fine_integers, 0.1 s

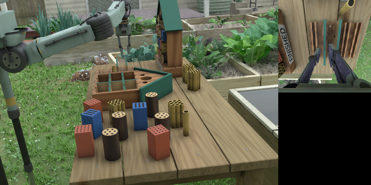R 677 366 129, 0 0 -100, -100 -1 0, 24. Base. Camera 638 -1190 505, 6 93 -37, 99 -9 -7
67743,36642,12898,22265,-22147,23,2417,0,0,0

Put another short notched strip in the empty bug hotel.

67746,36706,12701,22261,-22149,17,2418,4,-1,0
